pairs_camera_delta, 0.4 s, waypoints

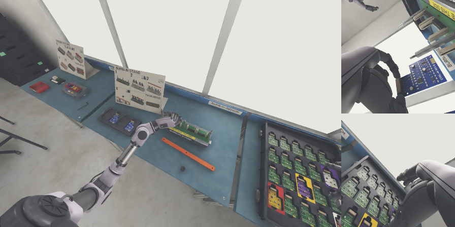R 610 253 428, 34 44 83, 41 -86 29, 96, tips 15 -12 123, 26 105 124, 5 106 125, -16 106 122, -40 102 103. L 31 -1 699, 46 -70 55, -87 -26 41, 18, tips 15 -23 109, 23 -68 110, 5 -44 64, -12 -43 57, -28 -40 51. Base. Camera 744, 0 -60 -80

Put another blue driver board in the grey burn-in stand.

R: position x=+0 y=+0 z=+0 rotation rx=+0.0 ry=-0.1 rz=+0.0 | L: position x=+6 y=-5 z=+12 rotation rx=-0.4 ry=+0.0 rz=+0.0 grip=-15 thumb thumb_x=+3 thumb_y=-18 thumb_z=-7 index index_x=-1 index_y=+17 index_z=-9 middle middle_x=+0 middle_y=+0 middle_z=+0 ring ring_x=+0 ring_y=+0 ring_z=+0 little little_x=+0 little_y=+0 little_z=+0 | base forward=+0 left=+0 turn_left=+0.0
